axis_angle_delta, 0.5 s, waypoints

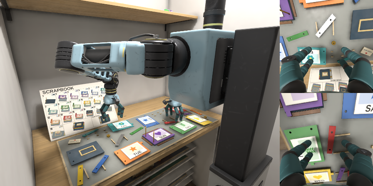R 356 -179 64, 0 1 -100, 99 -12 0, 74, tips 19 -45 131, 19 45 131, -19 45 131, -19 -46 131. L 472 196 130, 0 0 -100, 9 100 0, 72, tips 19 44 131, 19 -44 131, -19 -44 131, -19 44 131. Base. Camera -256 521 501, 78 -55 -29, -58 -81 -1

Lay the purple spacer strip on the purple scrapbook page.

right position: 4.2 -17.2 0.3; rotation: -0.08 0.00 -1.00 6.5; index: 0.0 0.0 0.0; middle: 0.0 0.0 0.0; ring: 0.0 0.0 0.0
left position: 0.0 0.0 0.0; gripper: 7.3; thumb: 0.0 0.0 0.0; index: 0.0 -0.1 0.0; middle: 0.0 -0.1 0.0; ring: 0.0 0.1 0.0
base: 0.0 0.0 0.0
